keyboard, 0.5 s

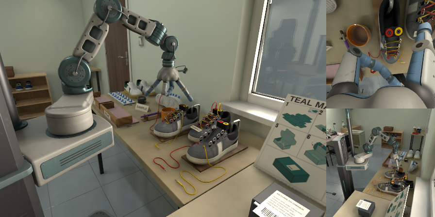R 26 282 897, 0 100 0, -33 -1 -94, 0, tips 0 -7 126, 116 0 145, 0 7 126, -119 0 143. Base. Camera 456, 0 35 94, 100 0 0

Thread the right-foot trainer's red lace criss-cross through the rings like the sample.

> d77 f31 s10 e25
